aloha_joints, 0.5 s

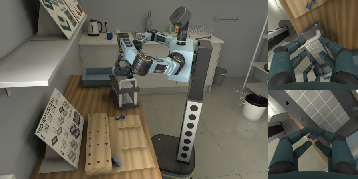R joints 97 32 -94 115 -89 75 -85, 409 -13 214, 11 21 -97, 98 -20 7, 12, tips 19 -16 131, 19 12 131, -19 11 131, -19 -12 131. L joints 114 56 -92 114 -71 100 59, 411 206 321, 0 0 -100, 100 0 0, 34, tips 19 25 132, 19 -25 131, -19 -24 131, -19 24 131. Torso joints 721. Base. Camera 49 1370 859, 21 -85 -49, -97 -25 2
[1.982, 0.981, -1.613, 1.986, -1.240, 1.746, 1.029, 0.30, 0.019, 0.025, 0.132, 0.019, -0.025, 0.131, -0.019, -0.024, 0.131, -0.019, 0.024, 0.131, 1.701, 0.562, -1.637, 2.012, -1.560, 1.301, -1.485, 0.10, 0.019, -0.016, 0.131, 0.019, 0.012, 0.131, -0.019, 0.011, 0.131, -0.019, -0.012, 0.131, 0.721, 0.000, 0.000, 0.000]

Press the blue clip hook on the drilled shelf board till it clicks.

[1.982, 0.981, -1.613, 1.989, -1.239, 1.746, 1.030, 0.30, 0.019, 0.025, 0.132, 0.019, -0.026, 0.131, -0.019, -0.024, 0.131, -0.019, 0.024, 0.131, 1.649, 0.405, -1.605, 1.738, -1.390, 1.448, -2.378, 0.00, 0.019, -0.006, 0.131, 0.019, 0.004, 0.131, -0.019, 0.004, 0.131, -0.019, -0.004, 0.131, 0.721, 0.000, 0.000, 0.000]
